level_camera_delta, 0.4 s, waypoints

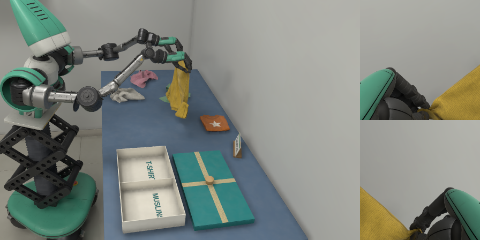R 77 602 1462, 60 79 12, 75 -61 25, 0, tips 14 38 125, 21 50 126, 8 50 126, -12 47 121, -28 49 109. L 37 604 1662, 59 80 12, -80 60 -5, 0, tips 14 -39 124, 21 -53 126, 2 -50 125, -13 -47 121, -28 -49 109. Base. Camera 990, 4 52 85, 100 -7 0

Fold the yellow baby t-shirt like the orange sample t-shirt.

R540515510503500485500t507542476i497475487m497488493r500500500 L540515510503500485500t507460476i498526487m503512494r500500500l500499500 B500501500
